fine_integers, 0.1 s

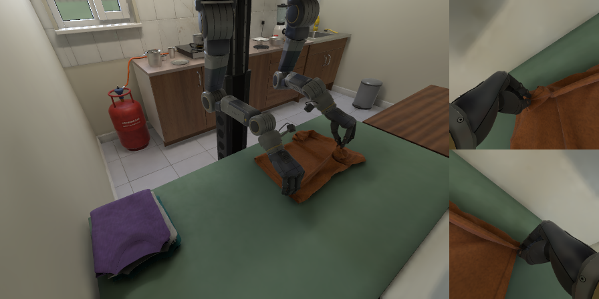R 483 -196 835, 26 -2 -97, 96 -7 26, 0, tips 16 38 125, 17 51 125, 5 45 125, -13 47 121, -27 49 109. L 456 109 877, 26 5 -96, -95 -18 -27, 0, tips 16 -40 124, 24 -52 126, 3 -47 125, -13 -47 122, -28 -49 110. Base. Camera 733 -627 1354, -66 44 -61, 57 82 -2
48264,-19565,83541,21585,20006,2649,0,1636,3787,12462,1695,5070,12540,457,4483,12479,-1275,4668,12148,-2721,4894,10908,45572,10933,87732,-22539,18553,-2498,0,1612,-4039,12422,2396,-5155,12595,321,-4653,12548,-1289,-4729,12199,-2803,-4852,10953,0,0,0

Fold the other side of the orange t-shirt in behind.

48480,-19936,83675,21659,20075,2487,53,1782,6215,11440,1919,3602,11995,475,3981,12154,-1273,4751,12145,-2707,4978,10902,46911,11022,88604,-22363,19254,-2304,0,1744,-6217,11482,1988,-3826,12001,484,-4072,12210,-1289,-4767,12199,-2792,-4937,10953,1,0,-2
